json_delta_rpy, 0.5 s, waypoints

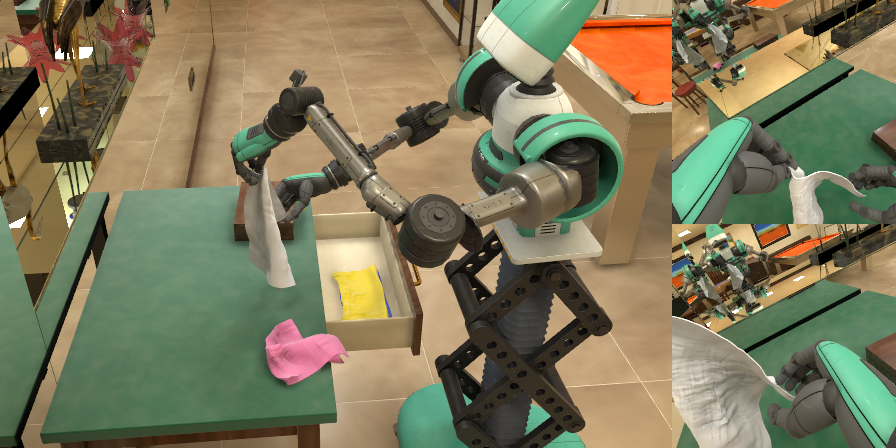R 536 -63 1009, 50 69 -52, 81 -59 0, 24, tips 15 27 124, 21 66 125, 4 66 125, -12 66 122, -27 68 109. L 579 18 1167, -5 -31 -95, -99 17 0, 0, tips 13 -48 123, 23 -51 126, 2 -48 126, -13 -47 122, -28 -49 109. Base. Camera 531 1254 1806, -8 -84 -53, -100 9 0

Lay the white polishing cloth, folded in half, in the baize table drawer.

{"right": {"grip": 0.15, "thumb": {"thumb_x": 0.2, "thumb_y": 5.5, "thumb_z": 0.6}, "index": {"index_x": 0.0, "index_y": -4.8, "index_z": -0.1}, "middle": {"middle_x": 0.0, "middle_y": -4.5, "middle_z": 0.5}, "ring": {"ring_x": 0.0, "ring_y": -4.0, "ring_z": -0.1}, "little": {"little_x": 0.1, "little_y": -4.2, "little_z": 0.0}}, "left": {"position": {"x": 0.0, "y": 0.0, "z": 0.1}, "rotation": {"roll": 0.1, "pitch": 0.0, "yaw": 0.0}, "thumb": {"thumb_x": 7.0, "thumb_y": -32.3, "thumb_z": -18.4}, "index": {"index_x": -4.4, "index_y": 22.5, "index_z": -11.2}, "middle": {"middle_x": 3.4, "middle_y": 10.8, "middle_z": -5.9}, "ring": {"ring_x": 0.1, "ring_y": -0.5, "ring_z": -0.4}, "little": {"little_x": 0.3, "little_y": -0.1, "little_z": -0.1}}}
